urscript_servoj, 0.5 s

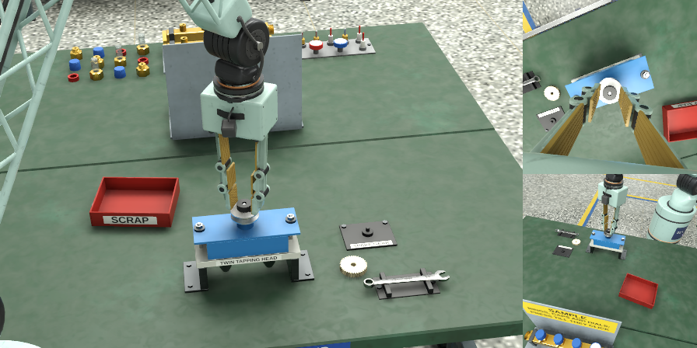R joints 84 29 121 1 31 161, 98 -627 191, 0 0 -100, 91 41 0, 40. Torso joints 156. Base. Camera -879 233 1137, 60 -56 -57, -69 -72 -3
servoj([1.4648, 0.5039, 2.1056, 0.0092, 0.5326, 2.8155])
rq_move(197)
set_torso([0.156])
set_base([0.000, 0.000, 0.0000])

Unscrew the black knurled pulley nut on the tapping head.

servoj([1.4648, 0.5040, 2.1054, 0.0093, 0.5326, 2.8200])
rq_move(254)
set_base([0.000, 0.000, -0.0001])
